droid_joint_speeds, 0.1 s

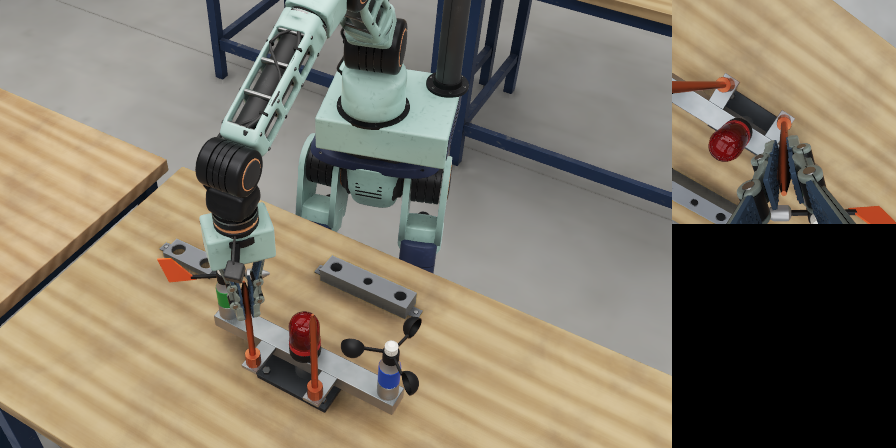R joints 0 37 -12 78 8 65 -45, 603 -71 222, 1 0 -100, 54 -84 0, 10. Torso joints 428. Base. Camera 1316 259 1173, -68 -18 -71, -26 97 0

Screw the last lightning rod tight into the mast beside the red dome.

[-0.28, 0.03, -0.43, 0.04, 0.29, 0.00, 1.96, 1.00, 0.001, 0.000, 0.000, 0.00]
